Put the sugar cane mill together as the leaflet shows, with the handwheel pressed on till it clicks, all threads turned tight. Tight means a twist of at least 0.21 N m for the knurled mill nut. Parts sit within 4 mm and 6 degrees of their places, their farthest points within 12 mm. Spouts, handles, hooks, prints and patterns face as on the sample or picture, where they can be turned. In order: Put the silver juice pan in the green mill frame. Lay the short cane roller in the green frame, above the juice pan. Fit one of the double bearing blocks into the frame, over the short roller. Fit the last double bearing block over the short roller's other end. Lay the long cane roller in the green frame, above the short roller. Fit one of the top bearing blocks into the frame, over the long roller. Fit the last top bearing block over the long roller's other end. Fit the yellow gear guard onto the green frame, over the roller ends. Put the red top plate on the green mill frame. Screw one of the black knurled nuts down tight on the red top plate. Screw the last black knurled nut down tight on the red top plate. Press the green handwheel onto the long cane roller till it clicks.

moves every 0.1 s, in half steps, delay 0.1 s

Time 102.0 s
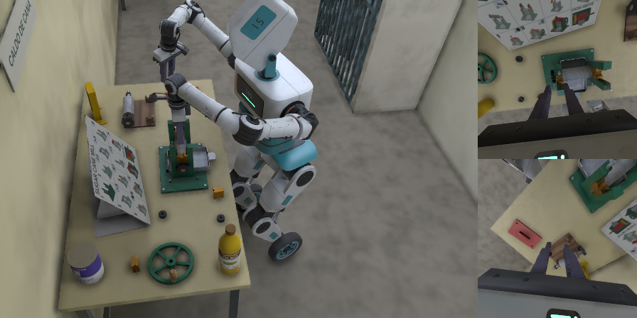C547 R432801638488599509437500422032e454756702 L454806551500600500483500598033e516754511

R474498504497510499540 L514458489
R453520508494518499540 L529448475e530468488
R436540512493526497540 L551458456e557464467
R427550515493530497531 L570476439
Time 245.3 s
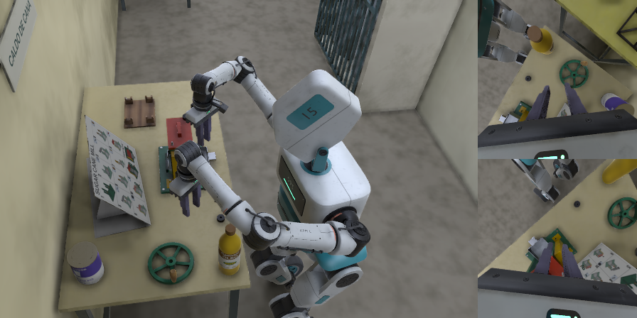C547 R478798538500600500439500421030e510758600 L472799462500600500439500421039e525758416

R526570439500468500500
R528576435500468500500e476500477
R528576435497468499500e474500474
R528576435497466499500e469500465
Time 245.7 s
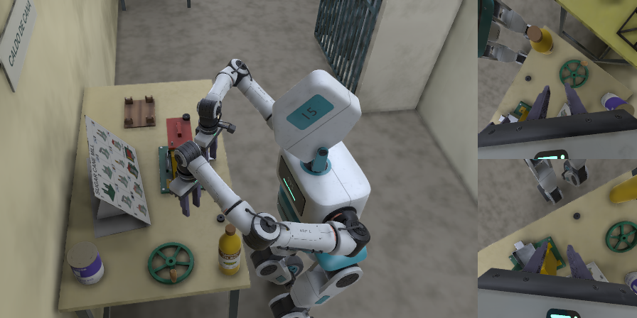C547 R484814524500600501459501409050e506759596 L472799462500600500439500421039e525758416

R528576435500466500500
R528576435500466500500
R528576435497466499500
R527578438497468499500
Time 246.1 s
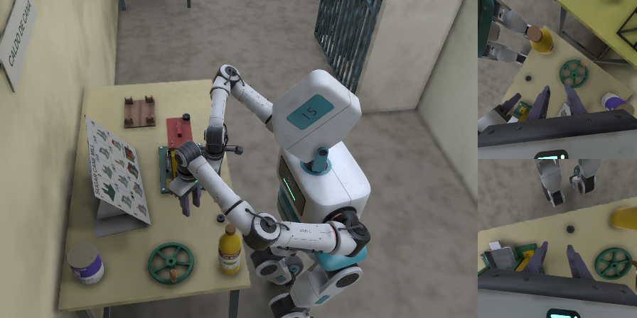C547 R490830510500600501484501401050e497759586 L472799462500600500439500421039e525758416

R525576442498470501500e462514439
R518572458498478501500e471516450
R511566476497488499500e481522470
R504550491
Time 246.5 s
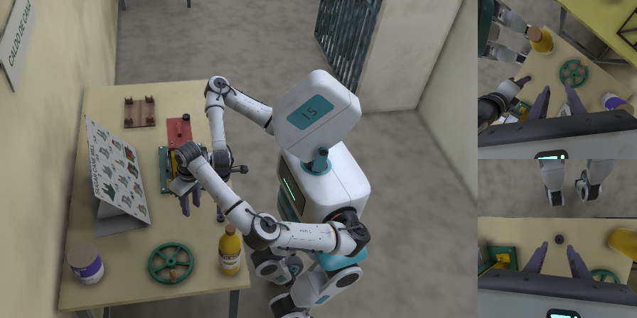C547 R495847499500600501504501400050e489762573 L472799462500600500439500421039e525758416

R501530497498498501500
R500514500
R500504500500500500500
hold
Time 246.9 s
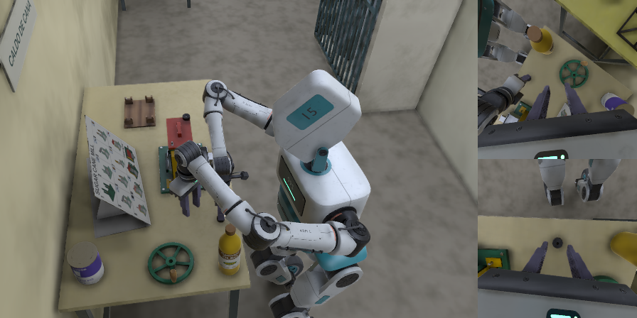C547 R495853499500600500505500400050e487765571 L472799462500600500439500421039e525758416

hold
hold
R500506500
R500514500
R500526500
